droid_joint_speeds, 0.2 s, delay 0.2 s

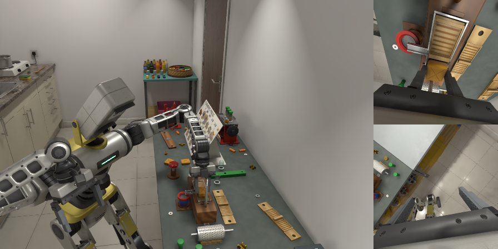R joints 154 71 -105 128 -60 104 -121, 295 -270 331, 29 0 -96, 0 -100 0, 110. L joints 112 68 -115 117 -84 68 -2, 416 258 110, 16 -19 -97, 75 66 0, 43. Torso joints 355. Base. Camera 848 -631 911, -46 78 -43, 86 52 2

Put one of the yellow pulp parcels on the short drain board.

[0.00, 0.00, 0.00, 0.00, 0.00, 0.00, 0.00, 0.00, -0.02, 0.00, -0.01, 0.00, -0.02, -0.02, 0.00, 0.63, 0.000, 0.000, 0.000, 0.00]
